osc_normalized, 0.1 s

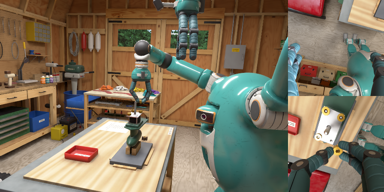R 428 -94 301, 0 0 -100, -97 -23 0, 7, tips 0 -12 145, 12 12 147, -12 13 146. L 305 317 504, 0 0 -100, 0 -100 0, 126, tips 0 75 145, 12 -74 147, -12 -74 147. Base. Camera 384 862 485, 3 -98 -17, -100 -4 5

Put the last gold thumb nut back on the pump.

[0.021, 0.016, -0.021, 0.000, 0.000, 0.000, 1.00, 0.000, 0.000, 0.000, 0.000, 0.000, 0.000, 0.000, 0.000, 0.000, 0.000, 0.000, 0.000, 0.000, 0.000, 0.000, -1.00, 0.000, 0.000, 0.000, 0.000, 0.000, 0.000, 0.000, 0.000, 0.000, 0.000, 0.000, 0.000]
